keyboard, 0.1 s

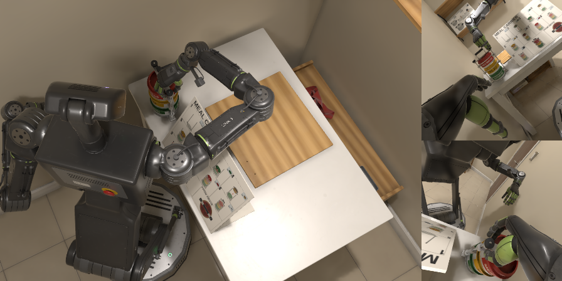R -96 1425 798, -1 100 -1, -96 -1 -29, 29, tips 13 25 124, 24 68 125, 6 69 126, -10 41 57, -22 42 52. L -461 1506 724, 35 93 13, -86 37 -35, 96, tips 15 12 123, 21 -106 124, 4 -106 125, -13 -107 122, -28 -104 102. Base. Camera 1650, 4 92 39, 100 -4 0

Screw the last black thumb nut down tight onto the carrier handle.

R> z3 thumb 1 0 0 ring 0 0 2
